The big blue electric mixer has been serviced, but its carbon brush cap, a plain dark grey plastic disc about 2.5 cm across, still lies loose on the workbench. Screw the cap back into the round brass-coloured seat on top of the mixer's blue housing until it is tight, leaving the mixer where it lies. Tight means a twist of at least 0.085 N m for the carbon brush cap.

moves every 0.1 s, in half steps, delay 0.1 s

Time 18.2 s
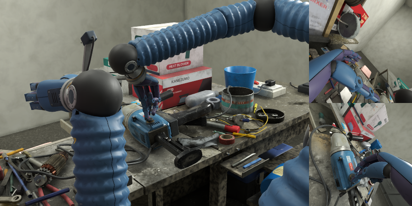C520 R492598495513599504541491591022t515522645i524559642m506560642r491532567e589523514 L451552427502517599599485501116t515527639i523389642m506389642r489389637e490652328

R502494499491442499500r500500502e527446504
R503494501489416498500i500501500
R505496502487400498500e569508548
R504498501484394497500
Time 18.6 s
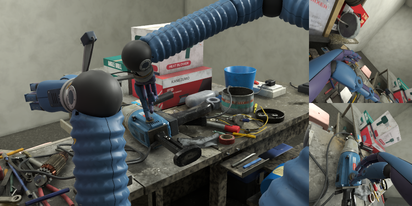C520 R492597495514599504494497600032t515518645i523564642m506565642r491532570e595512515 L451552426502517599599485501116t515527639i523389642m506389642r489389637e490652328

R503498501484394497500e579526551
R502496499485394499500e580524547 L502496499
R504496499485394499500
R502496499487402498500e564542537
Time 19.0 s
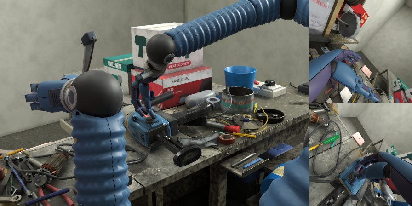C520 R492598495514599504426508567032t515518645i523565642m506565642r491532570e612516526 L451552427502517599599485501116t515527639i523389642m506389642r489389637e490652328

R503500501487408498500
R503498501487414498500e536550524
R503500501487418498500
R503500501487420498500
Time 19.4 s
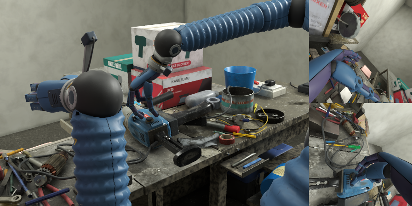C520 R492598495514599505401513506032t515518645i523565642m506565642r491532570e623523532 L451552427502517599599485501116t515527639i523389642m506389642r489389637e490652327

R502500499487420498500
R503502501487420498500e486572503
R504502501488416496500
R504502499488410496500
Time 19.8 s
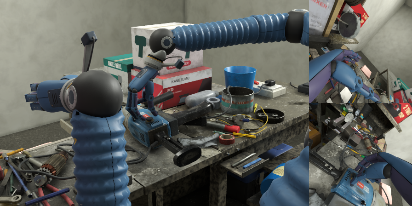C520 R492598495513599504415513449032t515518645i523565642m506565642r491532570e623537534 L451552427502517599599485501116t515527639i523389642m506389642r489389637e490652328

R502504499486406496500e437564477
R503504501486400496500
R502500499486394496500e410530459
R503502497487392494500e403506451
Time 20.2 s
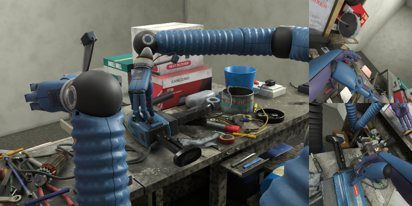C520 R492600495512599504470507405032t515518645i523565642m506565642r491532570e613549530 L451552427502517599599485501116t515527639i523389642m506389642r489389637e490652327

R504500499490398495500
R502496499490414495500e422496453
R504500501492436496500e441484463
R504498501499466496500 L504496501
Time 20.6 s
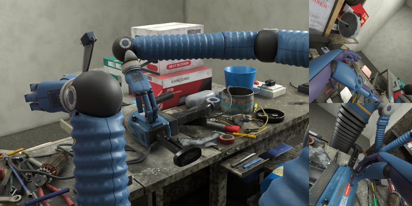C520 R492600495512599503536498407032t515518645i523565642m506565642r491532570e596550522 L451552427502517599599485501116t515527639i523389642m506389642r489389637e490652328

hold
R503498501502498499500
hold
R502496499
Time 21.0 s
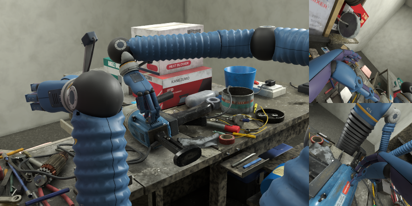C520 R492600495513599504546498411032t515518645i523565642m506565642r491532570e593548519 L451552427502517599599485501116t515527639i523389642m506389642r489389637e490652328

hold
hold
R504498499500502500500t500502500i500497500m500498500
R504500499500504500500t500504500i500495500m500495500
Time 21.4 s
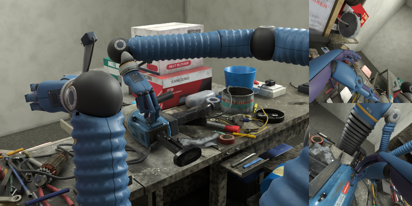C520 R492600495513599504545498411032t515518645i523565642m506565642r491532570e592548519 L451552427502517599599485501116t515527639i523389642m506389642r489389637e490652328

Rt500504500i500495500
R503498501500502500500t500505500i500495500m500495500
R502496499500504500500t500505500i500495500m500495500
R504496499503508501500t500499500i500495500m500495500
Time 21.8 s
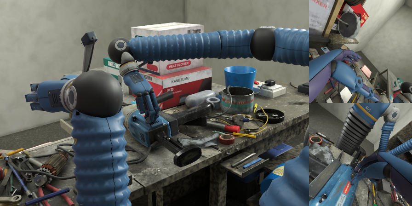C520 R492601495513599504543498410022t515521644i523558643m506559642r491532570e593548519 L451552427502517599599485501116t515527639i523389642m506389642r489389637e490652328

R504496499505528502500t500499500i500500499m500495500e514500510
R504498501507552502500t500502500i500498499m501500500
R505498502510578503500t501508500i500497499m500499499r500500499e556498534
R503498501513598506500t501511501i499494499m500497498r500500496
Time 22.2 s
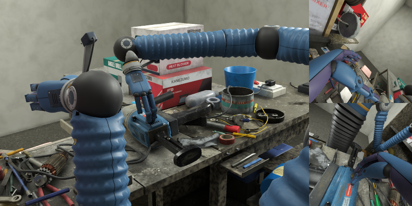C520 R492601495514599505518502402020t514521644i524556642m506557643r491532570e597548522 L451552427502517599599485501116t515527639i523389642m506389642r489389637e490652328

R503496501513606506500t502511500i499494498m500494497e582480542
R504496499513606506500m500494497r500500496
R502496499513602506500t502510500i499493497m500493497r500501496e571456528
R502498499511596507500e557440518
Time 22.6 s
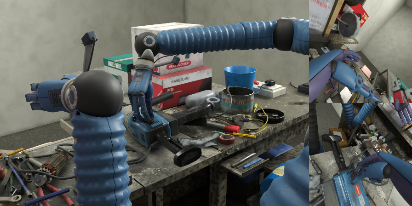C520 R492601495514599505445512417017t514523644i524555642m507556642r491532565e614543531 L451552427502517599599485501116t515527639i523389642m506389642r489389637e490652328

R504496499511588507500m499494498r500501497 L502496499
R504494499511582507500t501511500i498494498m499495498r500501497
R504496499510578505500e511418490
R502496499510574505500r500501497
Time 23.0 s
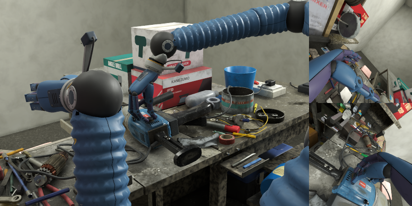C520 R492601495513599504407514467017t514523644i524555642m506556642r491533561e623528533 L451552427502517599599485501116t515527639i523389642m506389642r489389637e490652328

R502496499510574505500
R504498499510574505500r500502498e482484489
R504498499512582504500e478546503
R503498501512592504500e462562500 Le501504502
